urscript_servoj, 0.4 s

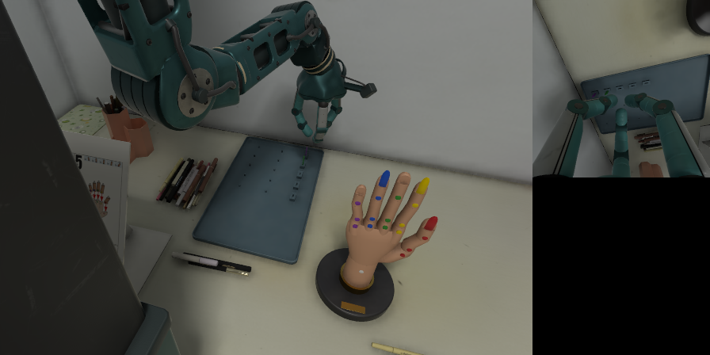R joints 19 4 92 -19 -58 -153, 442 -164 150, 2 -4 -100, -74 67 -4, 14, tips 0 -15 152, 13 8 152, -13 8 153. Torso joints 837. Base. Camera -163 -214 553, 72 19 -67, 28 -96 3
servoj([0.3380, 0.0734, 1.6082, -0.3301, -1.0139, -2.6662])
rq_move(231)
set_thumb([0.000, -0.015, 0.152])
set_index([0.013, 0.008, 0.152])
set_middle([-0.013, 0.008, 0.153])
set_torso([0.837])
set_base([0.000, 0.000, 0.0000])

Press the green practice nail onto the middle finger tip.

servoj([0.2807, 0.1888, 1.2069, -0.2384, -0.6611, -2.8145])
set_thumb([0.000, -0.016, 0.153])
set_index([0.013, 0.007, 0.152])
set_middle([-0.014, 0.008, 0.153])
